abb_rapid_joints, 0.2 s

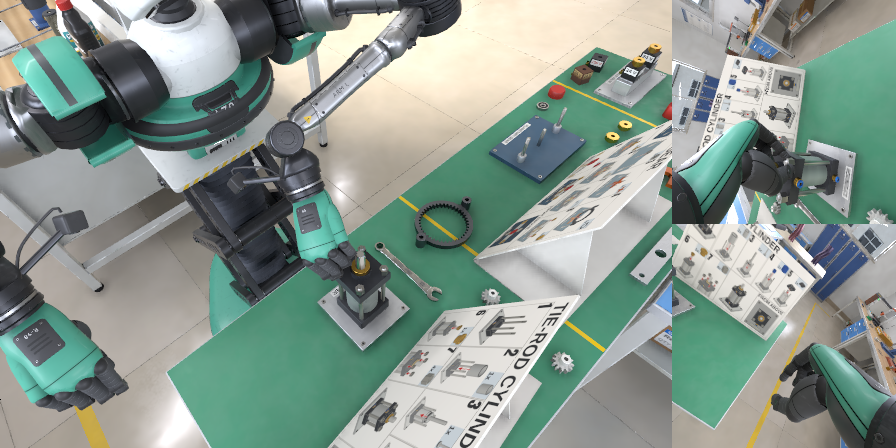R joints 91 102 -72 129 84 -64 25, 418 -366 213, -2 0 -100, 100 9 -2, 11, tips 15 28 124, 15 65 126, 7 44 74, -10 40 66, -21 39 60. L joints 114 23 -107 118 54 -71 59, 462 -27 150, 24 29 -93, -78 63 0, 0, tips 16 -37 122, 16 -58 124, 7 -44 68, -10 -40 60, -21 -39 55. Torso joints 234. Base. Camera 756 -223 733, -50 34 -80, 65 76 -8
T_ROB_R: MoveAbsJ [90.7,102.1,-72.3,128.7,83.6,-64.1,24.8], vmax, fine, tool0;
T_ROB_R: g_MoveTo 11.0;
T_ROB_R: Set_thumb [15.0,28.3,124.2];
T_ROB_R: Set_index [15.1,65.1,125.6];
T_ROB_R: Set_middle [6.5,43.6,73.8];
T_ROB_R: Set_ring [-9.5,40.2,65.9];
T_ROB_R: Set_little [-21.1,38.8,59.5];
T_ROB_L: MoveAbsJ [113.8,23.3,-106.6,117.9,54.1,-71.1,58.7], vmax, fine, tool0;
T_ROB_L: g_MoveTo 0.0;
T_ROB_L: Set_thumb [16.0,-36.9,122.4];
T_ROB_L: Set_index [16.0,-57.8,123.9];
T_ROB_L: Set_middle [6.8,-43.8,68.4];
T_ROB_L: Set_ring [-9.7,-40.1,60.2];
T_ROB_L: Set_little [-21.0,-39.2,54.6];
Set_torso [233.6];
Set_base [0.0,0.0,0.0];

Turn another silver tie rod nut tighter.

T_ROB_R: MoveAbsJ [90.6,102.1,-72.4,128.6,83.6,-64.1,24.7], vmax, fine, tool0;
T_ROB_R: g_MoveTo 10.9;
T_ROB_R: Set_thumb [15.2,28.3,124.2];
T_ROB_R: Set_index [15.0,64.8,125.6];
T_ROB_R: Set_middle [6.4,43.0,73.5];
T_ROB_R: Set_ring [-9.6,40.2,65.9];
T_ROB_R: Set_little [-20.9,38.7,59.5];
T_ROB_L: MoveAbsJ [113.8,23.6,-106.6,117.9,54.0,-70.1,57.5], vmax, fine, tool0;
T_ROB_L: Set_thumb [22.2,-79.4,95.3];
T_ROB_L: Set_index [27.0,-13.8,91.9];
T_ROB_L: Set_middle [6.8,-43.7,65.8];
T_ROB_L: Set_ring [-9.7,-40.7,57.5];
T_ROB_L: Set_little [-20.9,-39.8,52.9];
Set_base [0.1,-0.1,0.0];
